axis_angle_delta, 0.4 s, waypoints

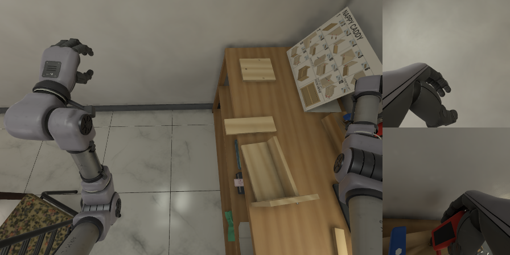R 479 -712 949, -6 -3 -100, -53 -84 5, 30, tips -10 22 120, 22 61 123, 5 73 126, -13 77 122, -32 64 109. L 581 294 1170, 74 4 -68, -68 9 -73, 36, tips 15 -21 124, 23 -72 126, 5 -73 125, -13 -73 122, -34 -73 109. Base. Head 0 66. Camera 219 0 1528, 41 0 -91, 0 -100 0

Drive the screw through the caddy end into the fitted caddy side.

right position: 0.1 0.0 -0.5; rotation: -0.80 0.59 0.10 0.7; gripper: 1.6; thumb: 2.0 4.4 -1.4; index: -0.2 -2.2 -1.1; middle: 0.1 -1.8 -0.6; ring: 0.2 -0.8 -0.1; little: 0.0 0.1 0.0
left position: 0.0 0.0 0.0; rotation: -0.31 0.93 0.19 0.2; thumb: 0.0 0.1 0.0; index: 0.0 0.0 -0.1; middle: 0.0 0.0 0.0; ring: 0.0 0.0 0.0; little: 0.0 0.0 0.0
base: 0.0 0.0 0.0
